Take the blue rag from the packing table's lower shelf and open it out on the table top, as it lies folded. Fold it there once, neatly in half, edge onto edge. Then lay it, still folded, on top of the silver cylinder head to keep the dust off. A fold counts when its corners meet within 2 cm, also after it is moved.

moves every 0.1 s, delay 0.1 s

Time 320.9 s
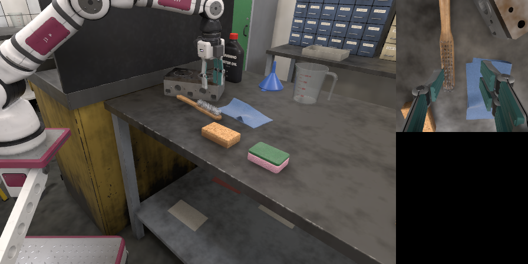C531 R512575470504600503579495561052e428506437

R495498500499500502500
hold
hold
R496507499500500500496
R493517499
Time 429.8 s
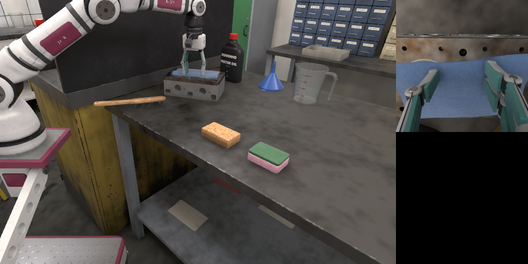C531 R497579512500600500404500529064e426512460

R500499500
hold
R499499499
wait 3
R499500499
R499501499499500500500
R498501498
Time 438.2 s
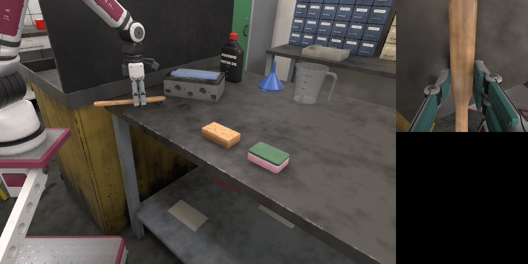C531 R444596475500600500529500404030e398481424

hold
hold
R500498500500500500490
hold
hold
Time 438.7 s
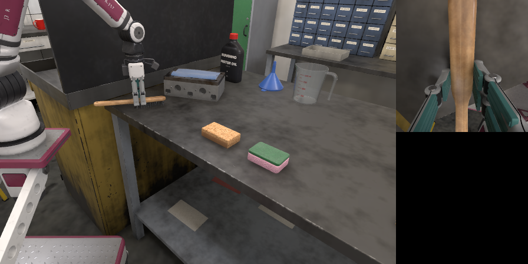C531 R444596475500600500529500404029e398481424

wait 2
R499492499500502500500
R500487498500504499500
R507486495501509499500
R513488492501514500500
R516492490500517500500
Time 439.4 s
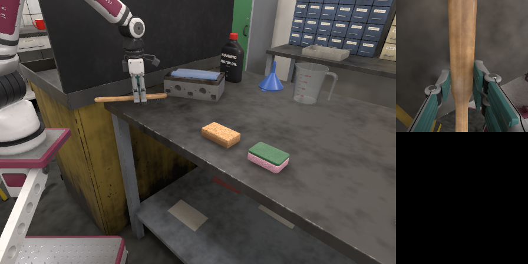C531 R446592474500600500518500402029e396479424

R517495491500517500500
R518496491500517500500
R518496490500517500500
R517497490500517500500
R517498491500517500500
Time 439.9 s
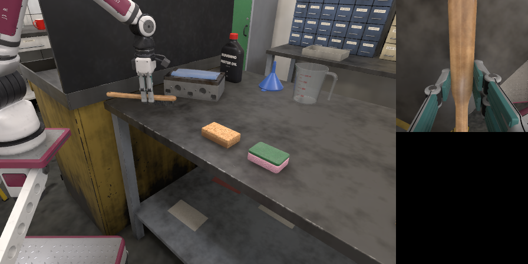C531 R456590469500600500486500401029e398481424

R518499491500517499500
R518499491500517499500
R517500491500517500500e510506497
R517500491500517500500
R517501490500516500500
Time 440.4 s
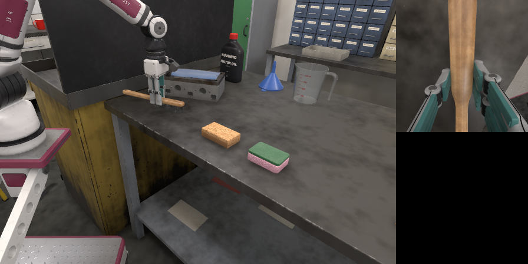C531 R466590465500600500454500411029e403483423

R516501491500516499500
R515502492500515499500
R512504494500512500500
R506506496500508500500
R501507498500505499500
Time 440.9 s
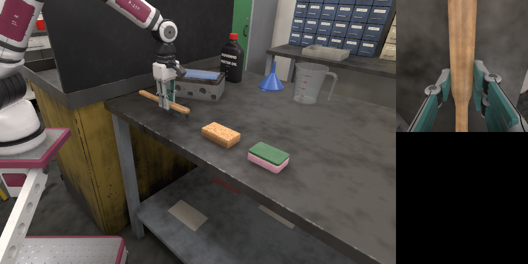C531 R474593461500600500433500426029e408487424

R499505499
R499502499500500500500
hold
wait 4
R500498500
R500499501501500501500
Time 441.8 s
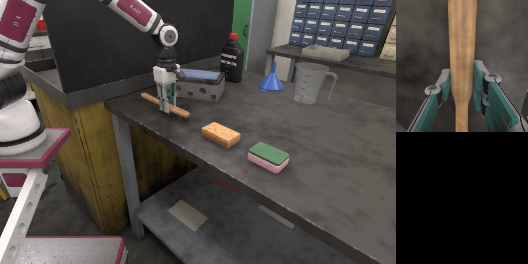C531 R474596461501600500431500428029e409488424

hold
R499499499500500500510
R499499499500500500505
hold
hold
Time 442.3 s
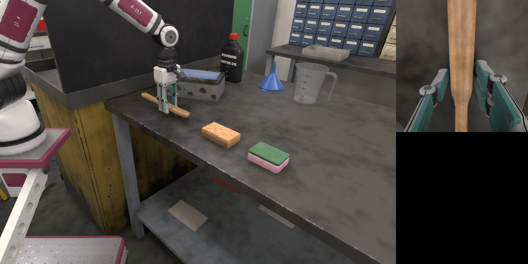C531 R474596461500600500430500428039e410488424

R499498499500500500510
hold
hold
hold
R499498500500500500510
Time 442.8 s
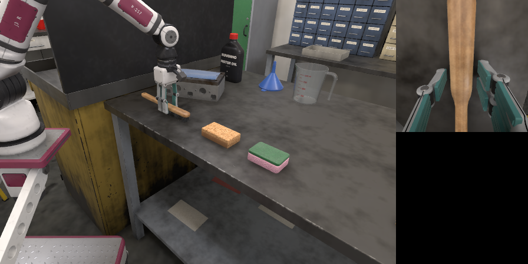C531 R474596461500600500430500428044e410488424

R499496500
R500493499501500500504
R500484499
R499473499500500500505
R498461497
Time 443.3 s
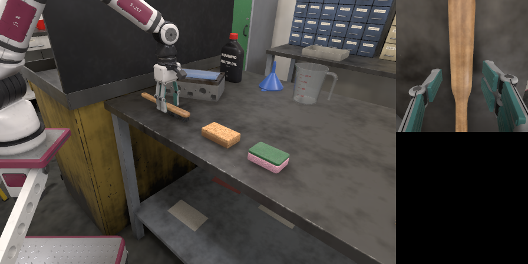C531 R474593461500600501430500428057e409487424

R498453494500500500514
R496449489
R494450485500500500518
R493452481
R493453479500500500517
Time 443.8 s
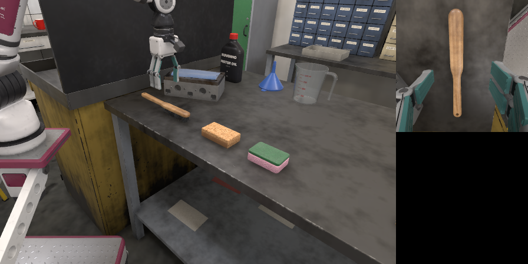C531 R473569457500600500430500428087e397480423

R494457480
R494462482500500501509
R495470486e491497496
R497478490e494498496
R498489495
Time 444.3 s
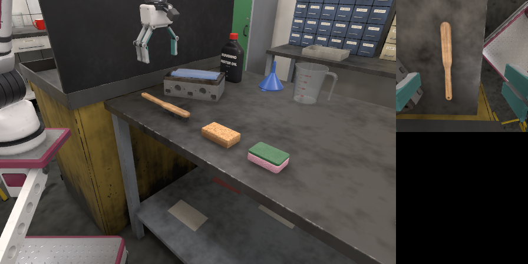C531 R470547448500600501430500428110e387475422

R499496498
hold
hold
hold
hold
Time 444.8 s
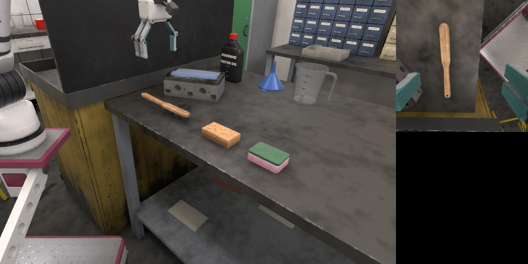C531 R469545447499600501430500428110e386475422

hold
hold
hold
hold
hold
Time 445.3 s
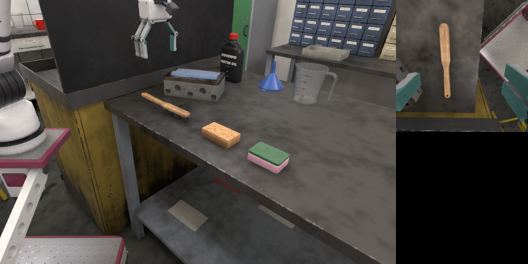C531 R469545447499600501430500428110e386475421

done
